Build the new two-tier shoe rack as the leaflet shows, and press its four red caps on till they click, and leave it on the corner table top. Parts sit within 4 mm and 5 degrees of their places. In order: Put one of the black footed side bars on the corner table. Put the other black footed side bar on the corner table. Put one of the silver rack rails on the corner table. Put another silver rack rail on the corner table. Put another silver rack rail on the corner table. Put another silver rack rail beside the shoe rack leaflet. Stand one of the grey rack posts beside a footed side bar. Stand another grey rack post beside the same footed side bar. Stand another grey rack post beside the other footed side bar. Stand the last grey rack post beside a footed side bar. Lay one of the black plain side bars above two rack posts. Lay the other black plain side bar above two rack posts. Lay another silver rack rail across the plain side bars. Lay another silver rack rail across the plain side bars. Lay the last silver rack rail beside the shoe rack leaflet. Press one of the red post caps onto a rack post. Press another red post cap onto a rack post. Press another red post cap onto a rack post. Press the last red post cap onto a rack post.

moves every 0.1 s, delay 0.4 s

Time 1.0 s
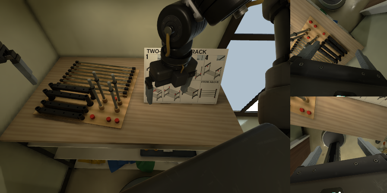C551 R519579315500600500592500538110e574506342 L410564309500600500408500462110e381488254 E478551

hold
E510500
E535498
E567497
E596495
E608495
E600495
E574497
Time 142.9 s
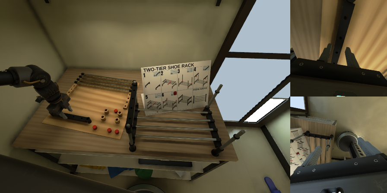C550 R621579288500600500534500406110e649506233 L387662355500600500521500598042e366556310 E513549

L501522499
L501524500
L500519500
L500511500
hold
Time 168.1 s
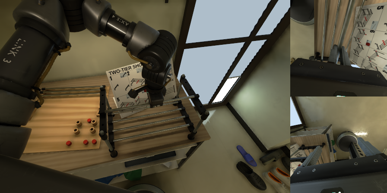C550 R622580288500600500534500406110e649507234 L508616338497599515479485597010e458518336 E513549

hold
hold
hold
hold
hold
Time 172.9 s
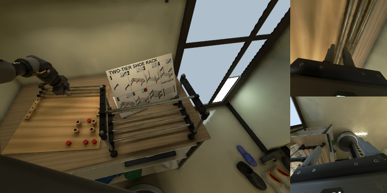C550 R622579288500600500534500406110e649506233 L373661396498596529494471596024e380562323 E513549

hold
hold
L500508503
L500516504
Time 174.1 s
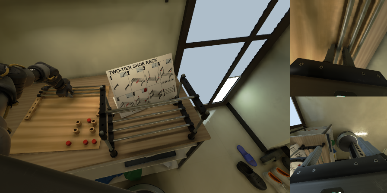C550 R622579288500600500534500406110e649506233 L372669400498596530494470595024e387570326 E513549

hold
hold
hold
L499492500
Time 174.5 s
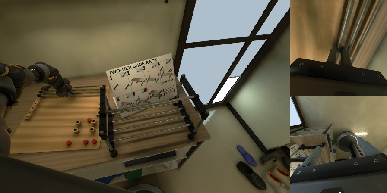C550 R622579288500600500534500406110e649506233 L372669400498596530494470595011e387570326 E513549

L500481500
L502465500500499500500
L505453500e486462494
L508446500500498500500
L513445499
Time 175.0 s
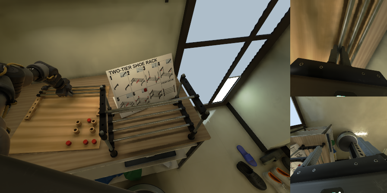C550 R622579288500600500534500406110e649506233 L372666400498595530494470595010e385567325 E513549

L519447499499498500500
L523448500499498500500
L528451500500498500500
L531453499500498500500
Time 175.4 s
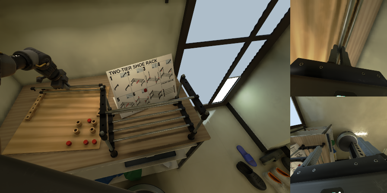C550 R622580288500600500534500406110e649506234 L375649400497595530492470595010e380556324 E513549

L535455497e506472501
L537457496499498500500
L540460494499498500500
L542463491499498500500
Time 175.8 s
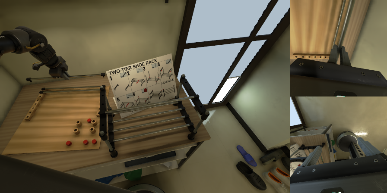C550 R622580288500600500534500406110e649506234 L386625400496595530489470595010e378541321 E513549

L544466487500498499500
L545470483500498499500
L545475477e513476502
L546481472499498500500e516470501
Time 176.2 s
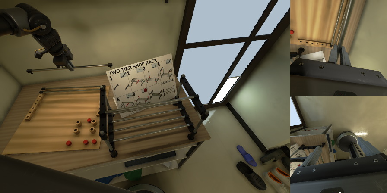C550 R622580288500600500534500406110e649506234 L400610398495595530487470595010e380533322 E513549

L545487468e515473500
L545492465499498500500e514481502
L544496463e519481504
L543499464499498500500e522480505
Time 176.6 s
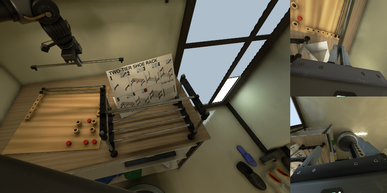C550 R622580288500600500534500406110e649506234 L421598388495595530484470594010e386521322 E513549

L544503463e526483507
L545504463499499499500e529488509
L545505464e532490511
L545506465e540485510
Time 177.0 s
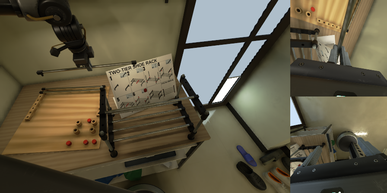C550 R622580288500600500534500406110e649506234 L437595375494595530482470594010e391515323 E513549

L545508466e548482508
L546509466e552486508
L547509467
L547509468500500500500
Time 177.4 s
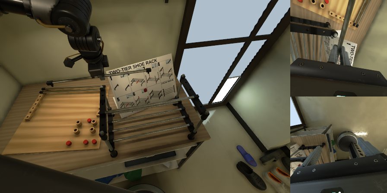C550 R622580288500600500534500406110e649506234 L457597359494595529480470593010e407507328 E513549

L546509469
L546510469
L547511470e559502498
L547511472e558503494
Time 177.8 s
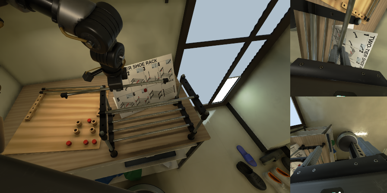C550 R622580288500600500534500406110e649506234 L476601345494595529480470593010e429503331 E513549

L546511473e555506492
L544512475e551509491
L532512482e538509493
L521510489
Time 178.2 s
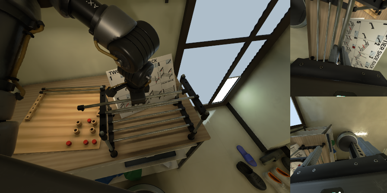C550 R622580288500600500534500406110e649506234 L496605333493595529480470593010e455504330 E513549

L509505495
hold
L499500500
hold
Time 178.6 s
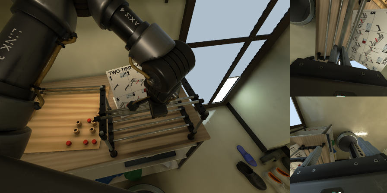C550 R621580288500600500534500406110e648506234 L510610325493595529480470593010e472508327 E513549

hold
L501500500
L501502501
L500504501
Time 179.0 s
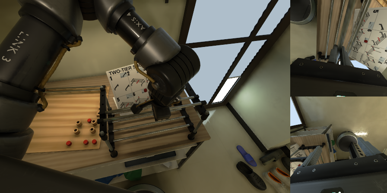C550 R622580288500600500534500406110e649507234 L511611324494595529480470593010e473509327 E513549

L500505500
L500505500
L500505500
L499505500
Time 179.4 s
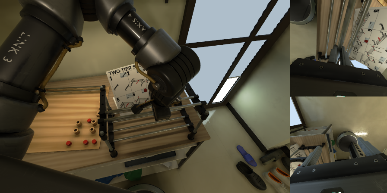C550 R622580288500600500534500406110e649507234 L511612325494595529480470593010e473509328 E513549

L499505500
L500504500
L500504500
L500505500
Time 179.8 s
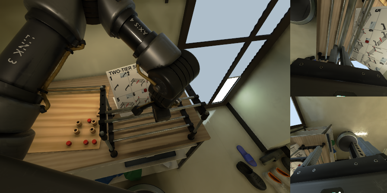C550 R622580288500600500534500406110e649507234 L512614325494595529480470593010e474511328 E513549

L500505500
L500503499
L499502499
hold
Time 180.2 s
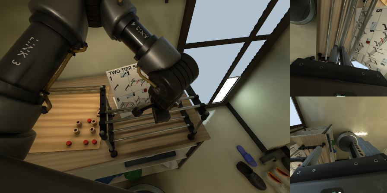C550 R622580288500600500534500406110e649507234 L512616325494595529480470593010e475513329 E513549

hold
hold
L500500500500500500500
hold
hold
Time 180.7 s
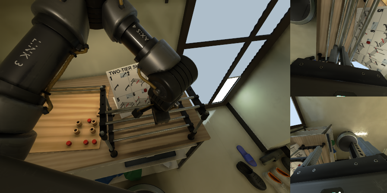C550 R622580288500600500534500406110e649506234 L512617325494595529480470593010e475513329 E513549

hold
L500500500500500500514
hold
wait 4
L500497499
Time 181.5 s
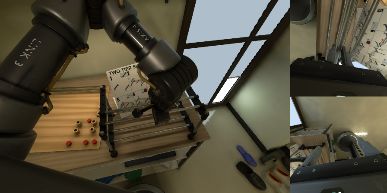C550 R622580288500600500534500406110e649507234 L512617325494595529480470593024e475513329 E513549

L500493498
L500488496
L497484496
L483481503
L466481511
L454483517
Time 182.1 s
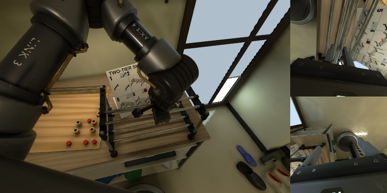C550 R622580288500600500534500406110e649506234 L512616324494595529480470593024e475512328 E513549

L449486519e446487506
L447489520e443490504
L448492519e440495503
L448494520500500501500
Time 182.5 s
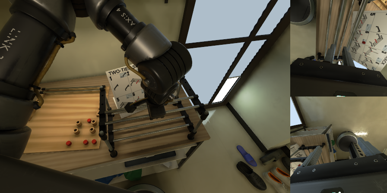C550 R621580288500600500534500406110e648507234 L502607326494595530480470593024e460505330 E513549

L448497521501501501500
L448502523
L447506524502502501500
L448509525502502501500e440518491
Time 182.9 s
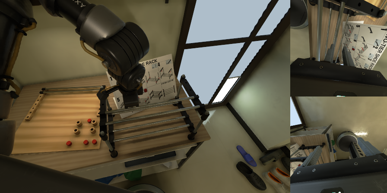C550 R622580288500600500534500406110e649507234 L484604334494595529480470593024e441503331 E513549

L451512524502502500500e444521488
L453515525502502500500e446525486
L454518525502502501500
L454521526502502501500
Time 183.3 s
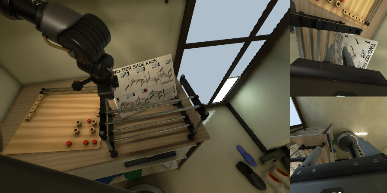C550 R622580288500600500534500406110e649507234 L459604344494595531483468593024e408509329 E513549

L455522528503503500500
L457524528503503500500
L457526528e468535483
L459527528502502501500e471536483
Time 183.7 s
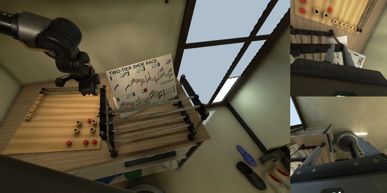C550 R622580288500600500534500406110e649507234 L439611355495594533486466593024e387521323 E513549

L461527529503503500500e478532485
L461528529503503500500e483526487
L461529530503502500500
L463529530503502500500
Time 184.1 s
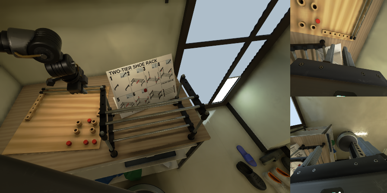C550 R622580288500600500534500406110e649507234 L421622366496593536489464593024e373535315 E513549

L464530530503502500500
L465529530502502500500
L465530531
L466531531
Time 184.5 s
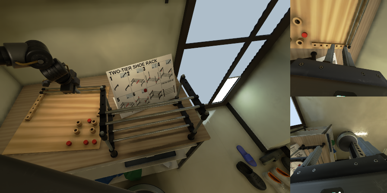C550 R622580288500600500534500406110e649507234 L404634378497592538492461592024e367545311 E513549

L467531531
L468531531
L472530529
L480524523
